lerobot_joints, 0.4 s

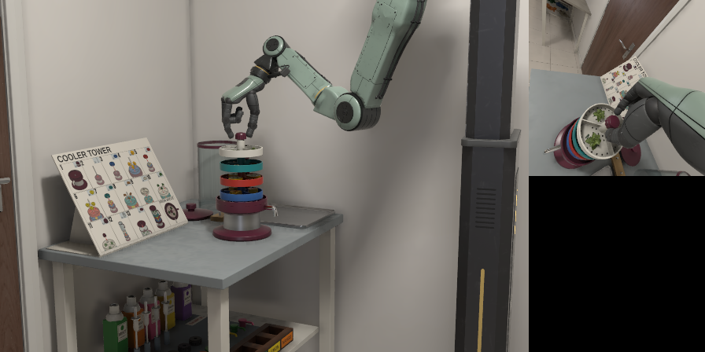R joints 26 19 105 34 -104 -51, 586 -118 304, 0 -1 -100, 77 63 0, 20, tips 19 29 149, 20 83 150, 8 52 89, -13 49 79. Torso joints 833. Camera -238 1842 548, 35 -92 -17, -93 -36 -1
{"j1.pos": 26.4, "j2.pos": 18.8, "j3.pos": 105.2, "j4.pos": 34.2, "j5.pos": -103.8, "j6.pos": -51.5, "grip.pos": 17, "thumb_x.pos": 19.5, "thumb_y.pos": 28.9, "thumb_z.pos": 148.8, "index_x.pos": 20.2, "index_y.pos": 83.4, "index_z.pos": 150.2, "middle_x.pos": 8.4, "middle_y.pos": 51.7, "middle_z.pos": 88.9, "ring_x.pos": -13.3, "ring_y.pos": 48.5, "ring_z.pos": 79.4, "t1.pos": 832.5}

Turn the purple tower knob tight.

{"j1.pos": 27.2, "j2.pos": 23.7, "j3.pos": 97.3, "j4.pos": 40.2, "j5.pos": -110.9, "j6.pos": -65.9, "grip.pos": 17, "thumb_x.pos": 19.0, "thumb_y.pos": 29.2, "thumb_z.pos": 148.4, "index_x.pos": 20.2, "index_y.pos": 83.0, "index_z.pos": 150.3, "middle_x.pos": 8.3, "middle_y.pos": 51.8, "middle_z.pos": 89.3, "ring_x.pos": -13.3, "ring_y.pos": 48.5, "ring_z.pos": 79.6, "t1.pos": 832.5}
